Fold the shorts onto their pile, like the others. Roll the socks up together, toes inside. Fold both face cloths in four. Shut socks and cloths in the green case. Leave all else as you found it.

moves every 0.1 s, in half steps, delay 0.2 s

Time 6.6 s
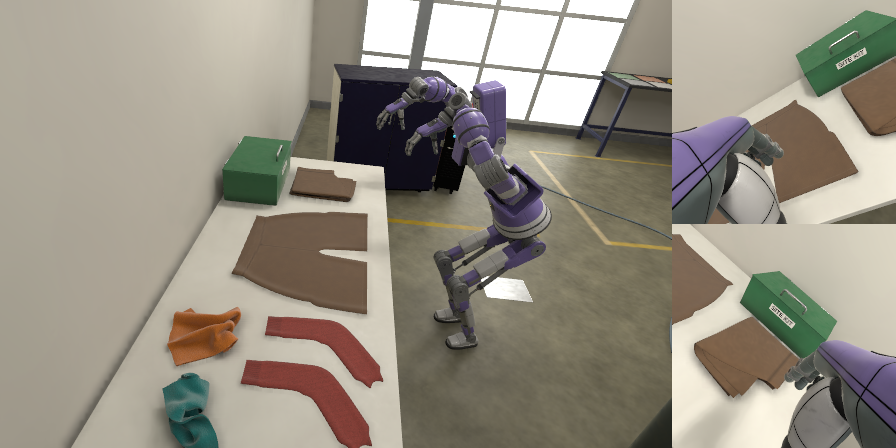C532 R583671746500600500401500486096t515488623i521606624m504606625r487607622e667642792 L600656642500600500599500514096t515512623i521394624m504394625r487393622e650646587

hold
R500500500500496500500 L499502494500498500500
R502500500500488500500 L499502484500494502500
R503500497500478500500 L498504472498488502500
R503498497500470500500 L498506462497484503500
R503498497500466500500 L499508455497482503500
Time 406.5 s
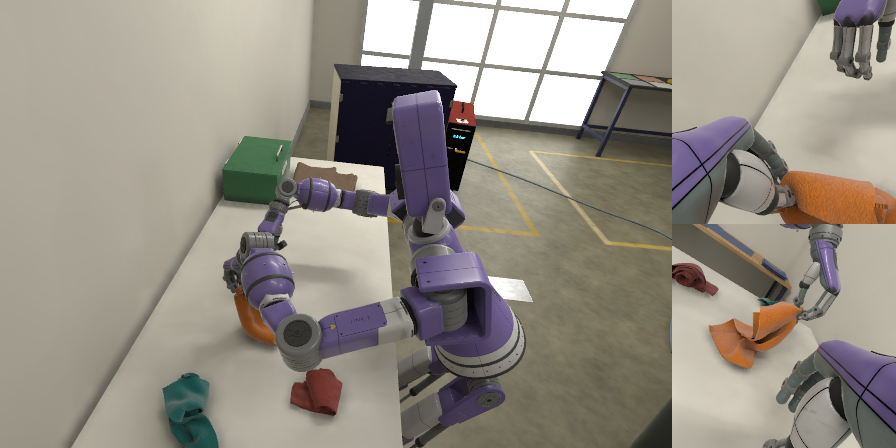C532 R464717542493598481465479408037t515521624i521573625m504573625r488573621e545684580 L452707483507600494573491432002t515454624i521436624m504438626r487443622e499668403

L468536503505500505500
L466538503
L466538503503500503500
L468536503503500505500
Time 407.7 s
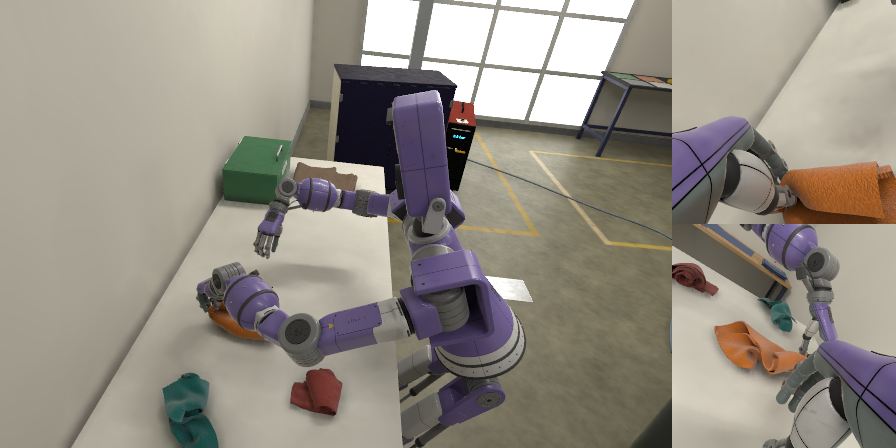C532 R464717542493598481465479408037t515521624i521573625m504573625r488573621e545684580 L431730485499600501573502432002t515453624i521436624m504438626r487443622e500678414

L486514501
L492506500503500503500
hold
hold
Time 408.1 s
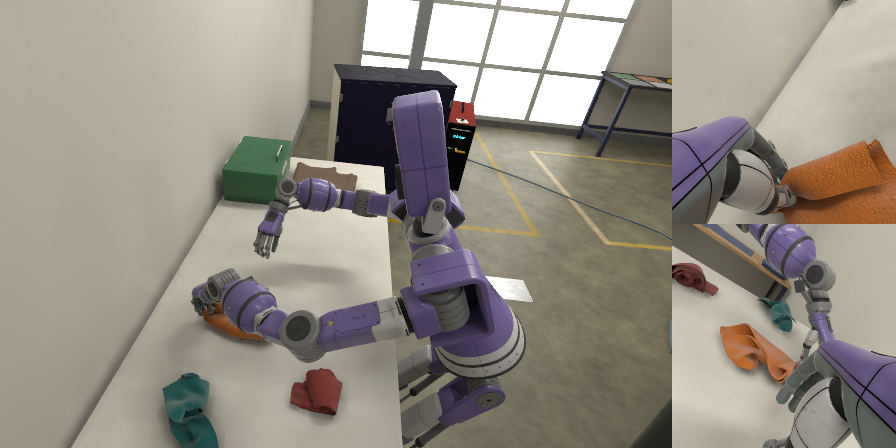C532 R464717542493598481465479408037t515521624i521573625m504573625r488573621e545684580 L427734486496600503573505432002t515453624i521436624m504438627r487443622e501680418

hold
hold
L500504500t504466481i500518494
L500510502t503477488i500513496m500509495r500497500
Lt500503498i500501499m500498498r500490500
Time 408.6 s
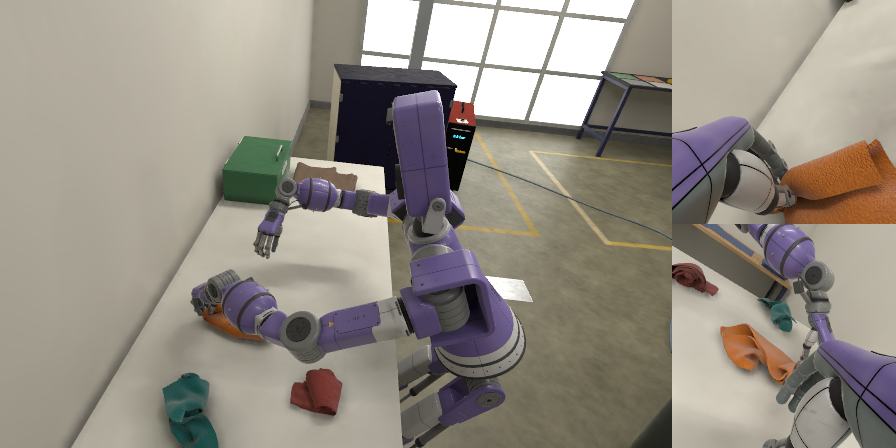C532 R464717542493598481465479409037t515521624i521573625m504573625r488573621e545684580 L427734486496600504573506432002t515453624i521436624m504438627r487443622e501680418

Lt499524501i500492501m500489499r500489500
Lt500526500i500490501m500488499r500486500
Lt500525500i500491501m500490500r500491500
Lt500510499i500497500m500497500
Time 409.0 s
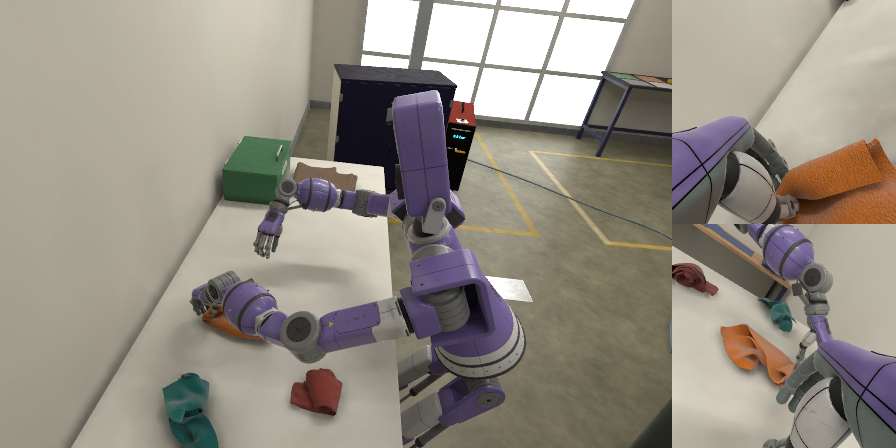C532 R464717542493598481465479409037t515521624i521573625m504573625r488573621e545684580 L427736486496600504573506432021t515467625i521431625m504431625r487432622e501681418

L500496498t500502500
L499480496t500498500e494484491
L500462492
L503448485
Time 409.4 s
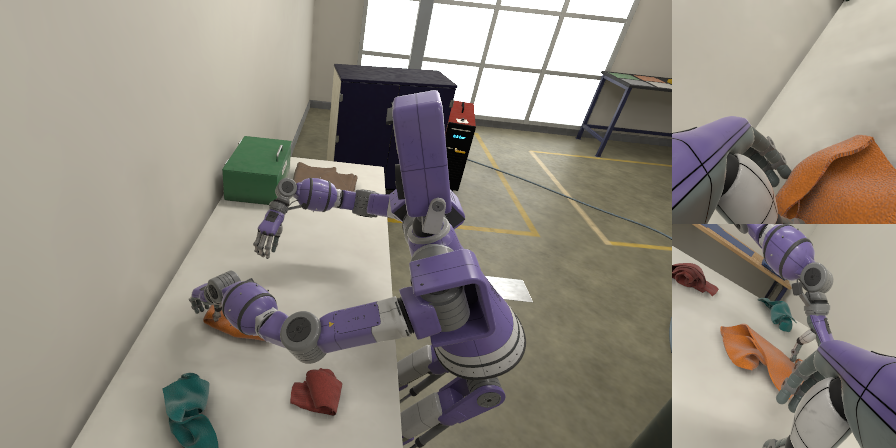C532 R464717542493598481465479409037t515521624i521573625m504573625r488573621e545684580 L427735486496600504573506432042t515482624i521425625m504425625r487425622e501681418

L508442480500502498500
L512442469500506500500
L518452461500510500500
L527462455502510500500
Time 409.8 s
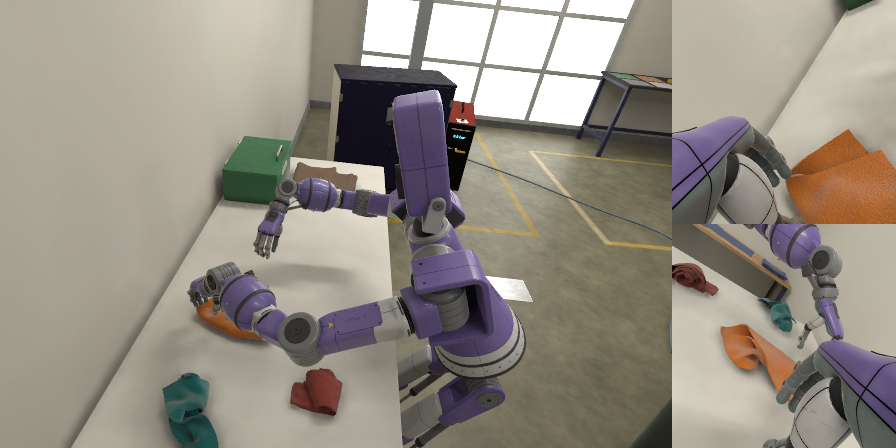C532 R464717542493598481465479409037t515521624i521573625m504573625r488573621e545684580 L428724483496600504572506431041t515481624i521425625m504425625r487425622e500676413

L535468452502510500500
L541476452502508500500
L543480454502508500500
L545484454500506500500e525494433
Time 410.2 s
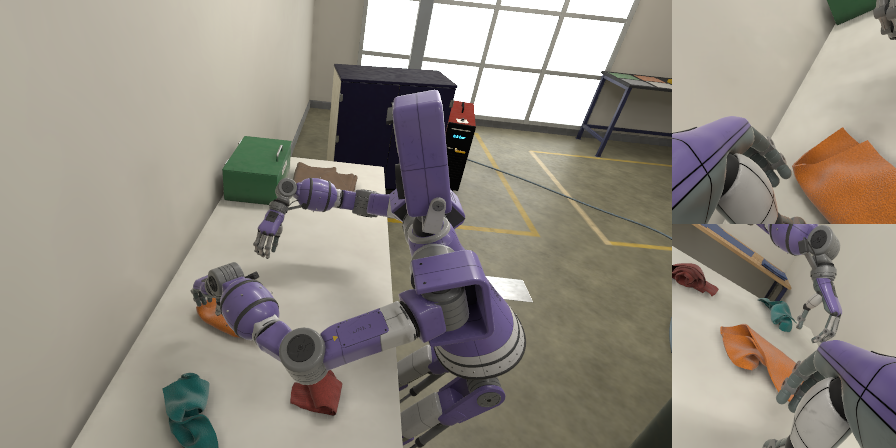C532 R464717542493598481465479409037t515521624i521573625m504573625r488573621e545684580 L434716473495600505567507426041t515481624i521425625m504425625r487425622e501674400

L547488451500506500500e527492435
L545490454502506500500
L545492454502506500500
L543496460500506500500
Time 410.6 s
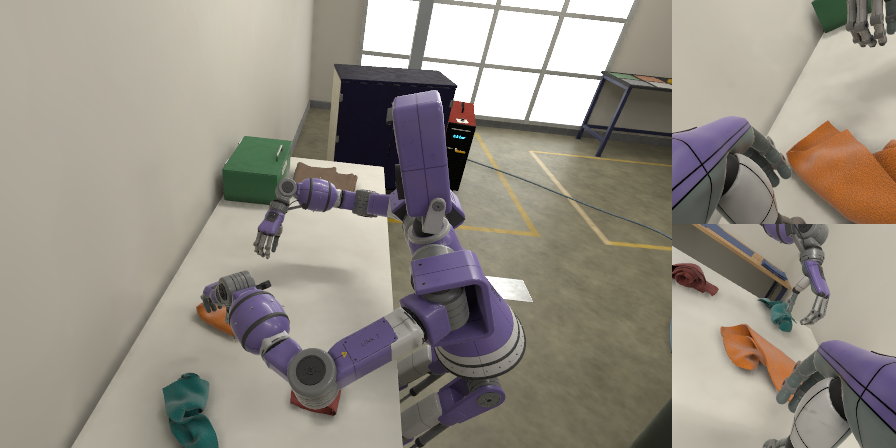C532 R464717542493598481465479409037t515521624i521573625m504573625r488573621e545684580 L443713464494600506564508424041t515481624i521425625m504425625r487425622e507674386

L538498465500506500500
L529500473
L520500479
hold
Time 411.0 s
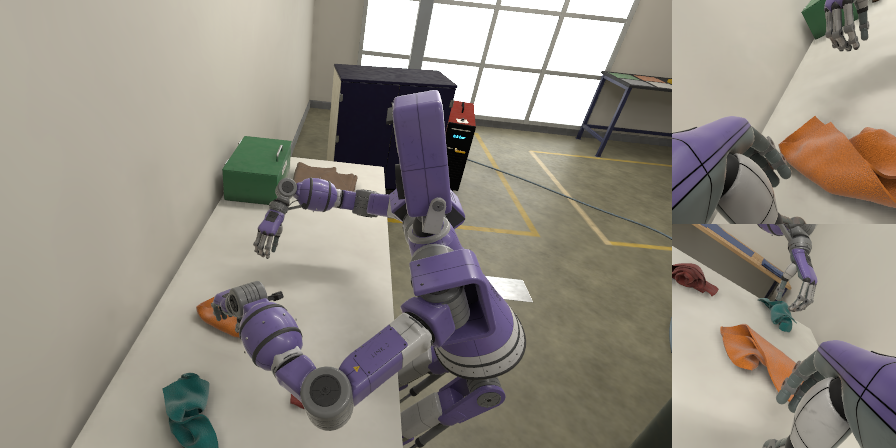C532 R464717542493598481465479409037t515521624i521573625m504573625r488573621e545684580 L452712455494600507561509421041t515481624i521425625m504425625r487425622e514673375

L503500497
hold
hold
R488502490502504500500m500501500r500501500
R473502481504508499500
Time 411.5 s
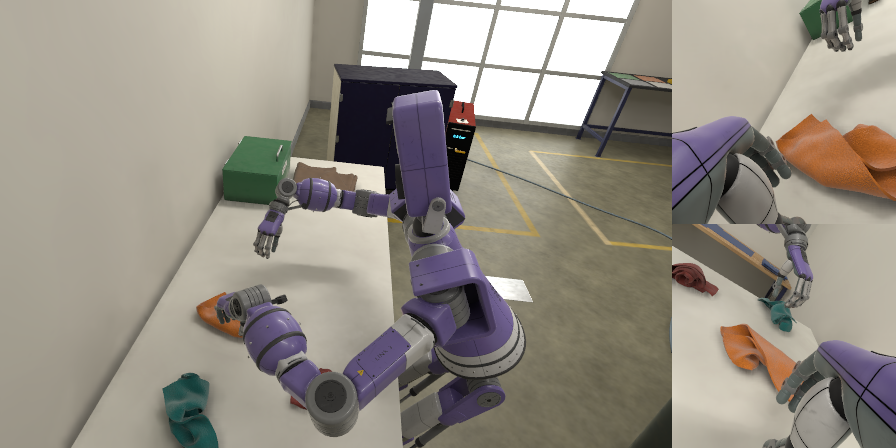C532 R464717542493598481465479409037t515521624i521573625m504573625r488573621e545684580 L454712454494600507561509421041t515481624i521425625m504425625r487425622e516673372

R461504469503510497500
R453506463505514497500
R450508457507516496500
R448510458507516496500
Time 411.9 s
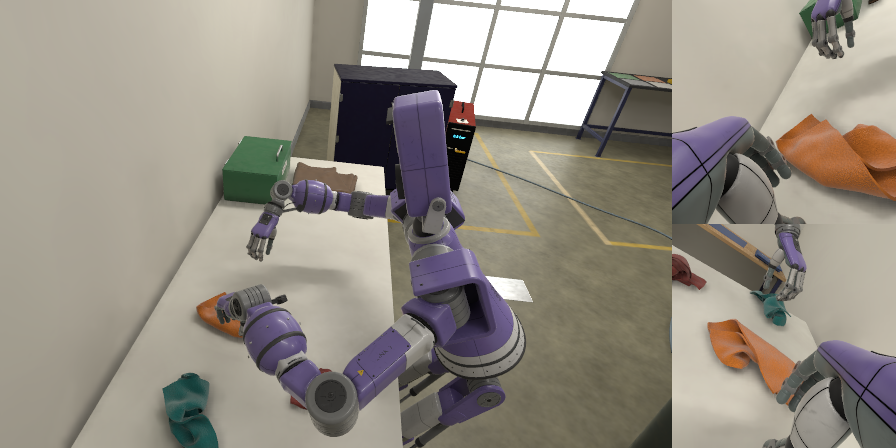C532 R458718538493598483460482410038t515521624i521573625m504574625r488574622e541685577 L454712454495600507561509421041t515481624i521425625m504425625r487425622e516673372

R448514458507516496500
R450514459508516498500
R450514457506516499500
R450514455505516497500
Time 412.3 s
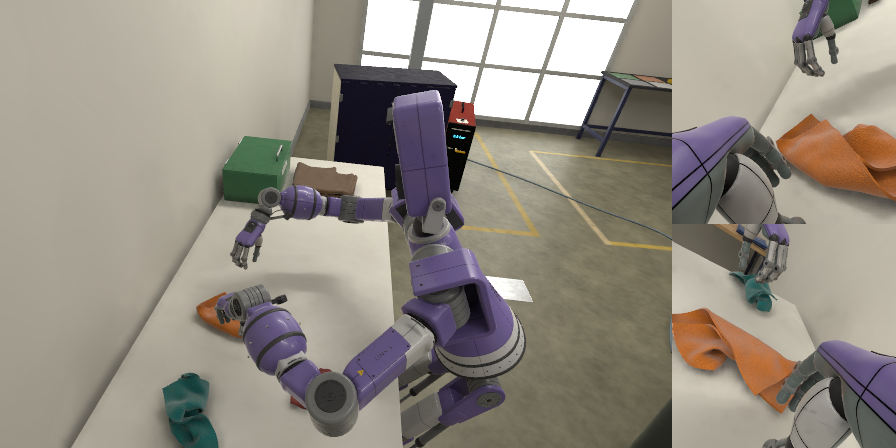C532 R448720529495599489449488415038t515521624i521573625m504574625r488574622e532686570 L454712454495600507561509421041t515481624i521425625m504425625r487425622e516673372

R452516457507514496500
R454518457507514496500
R454522457507514496500
R454524459505514497500
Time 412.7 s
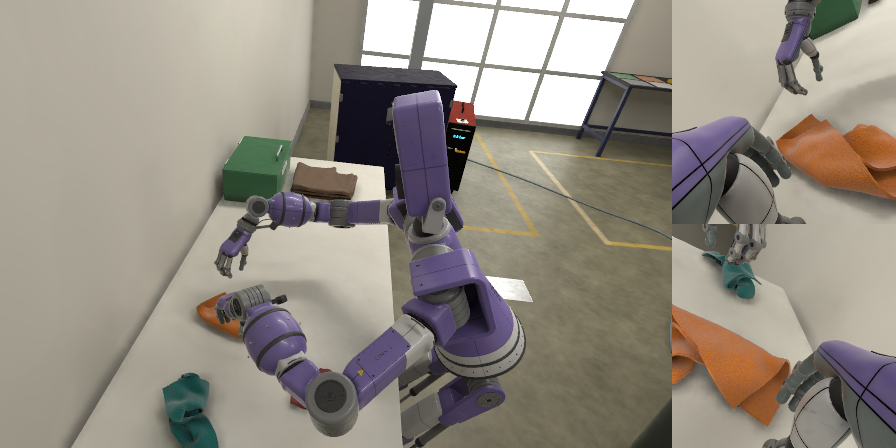C532 R438723520497600495440494420038t515521624i521573625m504574625r488574622e523685561 L454712454494600507561509421041t515481624i521425625m504425625r487425622e516673372

R459524462505514497500
R466520466506512499500
R474514475504508499500
R482512481502506500500
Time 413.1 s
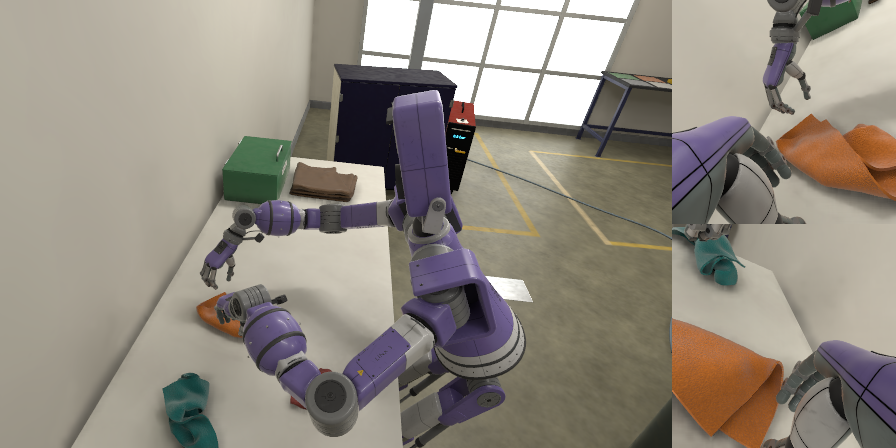C532 R429728512500600499432499426038t515521624i521573625m504574625r488574622e515684550 L454712454495600507561509421041t515481624i521425625m504425625r487425622e516673372

R490508492
hold
R500500500
hold
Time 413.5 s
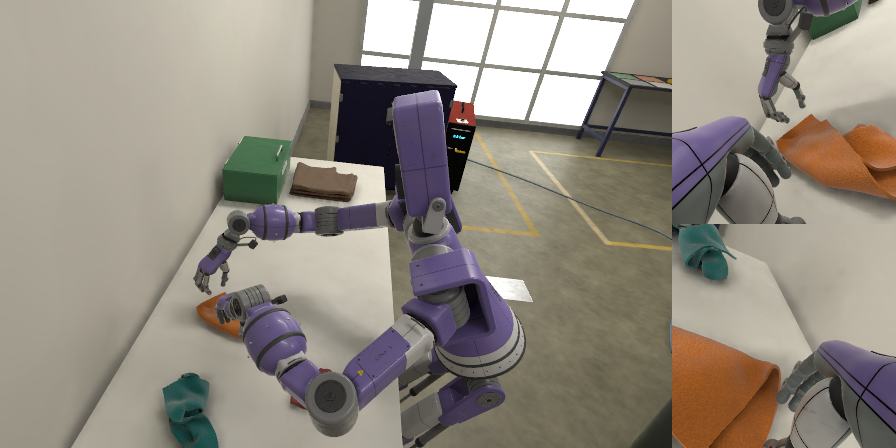C532 R426730509500600500430500429038t515521624i521573625m504574625r488574622e512683544 L454712454495600507561509421041t515481624i521425625m504425625r487425622e516673372

hold
R502506500
R503512497
R505518495
R505522495
R503526497
